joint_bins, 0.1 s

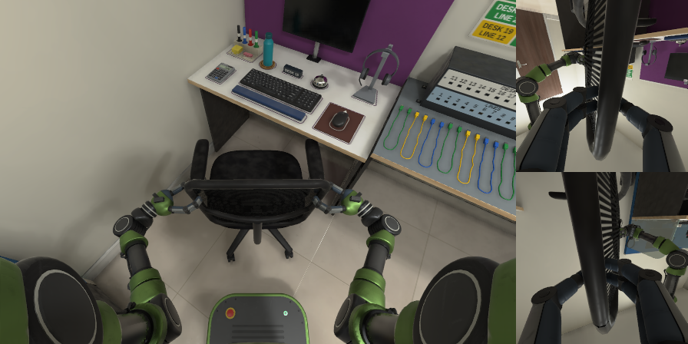R joints 34 -2 78 101 -76 157, 476 -203 864, 18 98 2, -97 18 -14, 15, tips 0 -21 144, 12 11 146, -12 11 145. L joints 35 -2 77 101 -77 158, 473 211 864, 18 -98 3, 97 18 15, 15, tips 0 21 144, 12 -11 146, -12 -10 146. Torso joints 607. Base. Head 0 57. Camera 101 2 1599, 54 0 -84, 0 -100 0

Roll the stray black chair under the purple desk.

128 128 128 128 128 128 1 128 128 128 128 128 128 128 128 128 128 128 128 128 128 128 0 128 128 128 128 128 128 128 128 128 128 148 140 124 128 128
